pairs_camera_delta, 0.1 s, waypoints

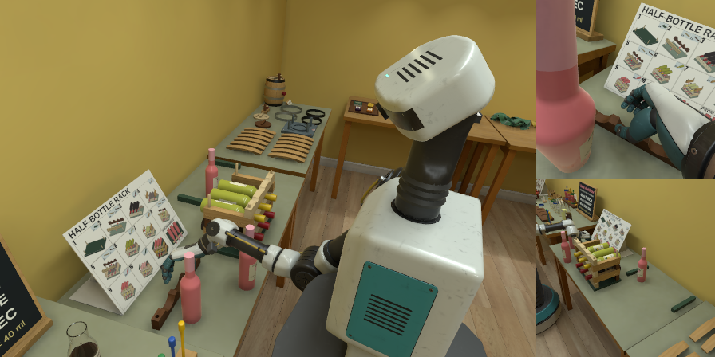R -290 322 1095, -30 95 13, -95 -30 -3, 34, tips 15 22 124, 21 71 126, 4 71 125, -13 71 122, -28 74 109. Base. Camera 902, 7 -87 -48

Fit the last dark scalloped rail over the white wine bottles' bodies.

position x=-3 y=+33 z=+20 rotation rx=+0.1 ry=+0.0 rz=-0.3 grip=+1 thumb thumb_x=+0 thumb_y=+0 thumb_z=+0 index index_x=+0 index_y=+0 index_z=+0 middle middle_x=+0 middle_y=+0 middle_z=+0 ring ring_x=+0 ring_y=+0 ring_z=+0 little little_x=+0 little_y=-1 little_z=+0 | base forward=+0 left=+0 turn_left=+0.0
